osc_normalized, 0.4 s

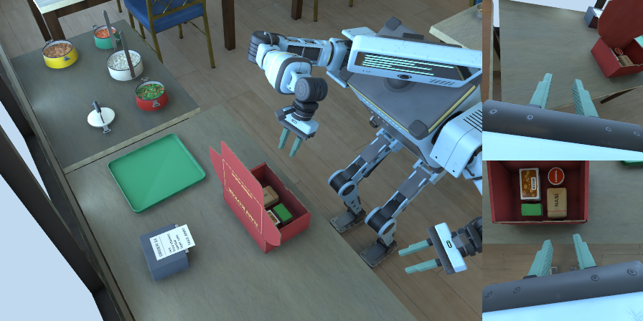R 509 -67 175, 37 6 -93, 20 -98 1, 35. L 483 399 172, 77 -40 -50, -42 -90 7, 35. Base. Camera 1077 587 1175, -33 -54 -78, -84 55 -2

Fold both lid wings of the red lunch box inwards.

[0.393, -0.310, 0.210, 0.043, -0.120, 0.400, 0.37, 0.400, -0.370, -0.108, -0.056, -0.105, -0.364, 0.36, 0.000, 0.000, 0.000]
